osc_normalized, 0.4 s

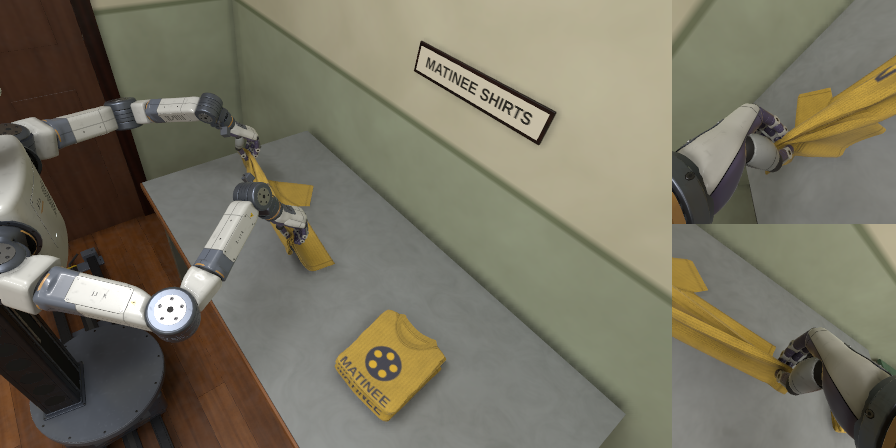R 689 -195 166, 0 0 -100, 100 0 0, 2, tips 16 41 123, 20 59 125, 4 56 125, -12 54 121, -28 55 109. L 690 198 167, 0 -1 -100, -100 -1 0, 4, tips 17 -40 122, 21 -59 125, 4 -59 124, -13 -56 122, -28 -57 109. Base. Camera 391 -936 1026, 36 60 -71, 89 -44 8

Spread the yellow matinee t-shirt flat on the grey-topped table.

[0.056, 0.003, 0.173, 0.000, 0.000, 0.000, 1.00, 0.000, 0.000, 0.000, 0.000, 0.000, 0.000, 0.000, 0.000, 0.000, 0.000, 0.000, 0.000, 0.000, 0.000, 0.000, 0.054, -0.004, 0.169, 0.000, 0.000, 0.000, 1.00, 0.000, 0.000, 0.000, 0.000, 0.000, 0.000, 0.000, 0.000, 0.000, 0.000, 0.000, 0.000, 0.000, 0.000, 0.000, 0.000, 0.000, 0.000]
